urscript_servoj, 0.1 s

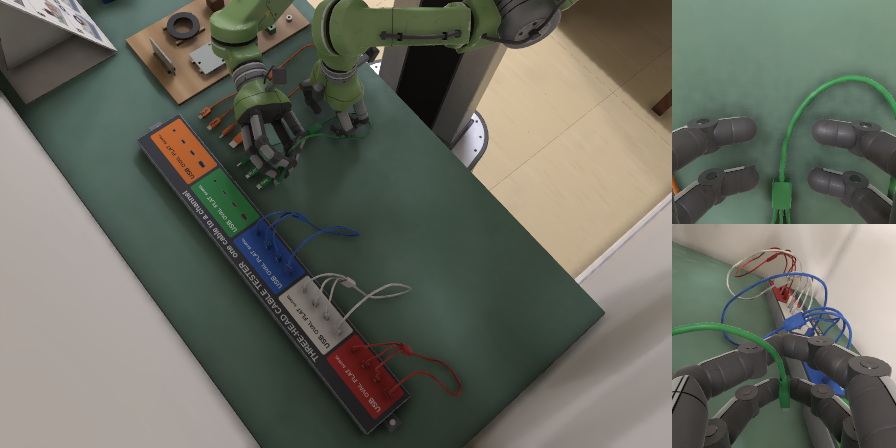R joints 0 -23 41 60 105 -69 -16, 520 13 82, 50 85 -16, 80 -39 45, 0, tips 18 -4 143, 18 4 143, -18 8 146, -18 -8 147. L joints -37 -20 41 83 132 131 67, 354 -7 6, 0 0 -100, 21 98 0, 32, tips 18 24 131, 18 -24 131, -18 -24 131, -18 24 130. Torso joints 735. Base. Camera 856 308 980, -32 -17 -93, -61 79 6
servoj([0.0074, -0.4036, 0.7213, 1.0531, 1.8399, -1.2065, -0.2785]) # right
rq_move(255) # right
set_thumb([0.018, -0.004, 0.143]) # right
set_index([0.018, 0.004, 0.143]) # right
set_middle([-0.018, 0.008, 0.146]) # right
set_ring([-0.018, -0.008, 0.147]) # right
servoj([-0.6394, -0.3446, 0.7089, 1.4526, 2.3100, 2.2910, 1.1649]) # left
rq_move(189) # left
set_thumb([0.018, 0.024, 0.131]) # left
set_index([0.018, -0.024, 0.131]) # left
set_middle([-0.018, -0.024, 0.131]) # left
set_ring([-0.018, 0.024, 0.130]) # left
set_torso([0.735])
set_base([0.000, 0.000, 0.0000])

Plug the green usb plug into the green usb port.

servoj([0.0080, -0.4027, 0.7212, 1.0523, 1.8405, -1.2088, -0.2778]) # right
set_thumb([0.018, 0.032, 0.113]) # right
set_index([0.018, -0.044, 0.093]) # right
set_middle([-0.018, -0.046, 0.089]) # right
set_ring([-0.018, 0.047, 0.088]) # right
servoj([-0.6379, -0.3365, 0.6794, 1.4528, 2.3371, 2.2497, 1.1903]) # left
set_index([0.018, -0.025, 0.130]) # left
set_middle([-0.018, -0.024, 0.130]) # left
set_base([0.000, 0.000, -0.0003])
